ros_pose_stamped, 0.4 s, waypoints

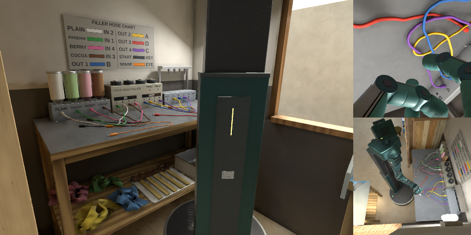R 385 48 101, 45 38 -81, 62 52 59, 34, tips 0 29 106, 20 12 153, -20 12 152. Base. Camera -865 185 298, 97 2 -25, 2 -100 1
pose: {position: {x: 0.3853, y: 0.0480, z: 0.1010}, orientation: {x: 0.402, y: 0.861, z: 0.282, w: 0.132}}
gripper: {position: 0.0338}
thumb: {thumb_x: 0.0000, thumb_y: 0.0292, thumb_z: 0.1061}
index: {index_x: 0.0201, index_y: 0.0116, index_z: 0.1528}
middle: {middle_x: -0.0201, middle_y: 0.0116, middle_z: 0.1523}
base: {forward: 0.0000, left: 0.0000, turn_left: 0.000}

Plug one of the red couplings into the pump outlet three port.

pose: {position: {x: 0.3869, y: 0.0492, z: 0.1000}, orientation: {x: 0.402, y: 0.862, z: 0.281, w: 0.132}}
gripper: {position: 0.0339}
thumb: {thumb_x: 0.0000, thumb_y: 0.0292, thumb_z: 0.1060}
index: {index_x: 0.0203, index_y: 0.0116, index_z: 0.1527}
middle: {middle_x: -0.0203, middle_y: 0.0115, middle_z: 0.1522}
base: {forward: 0.0436, left: 0.0041, turn_left: 0.203}
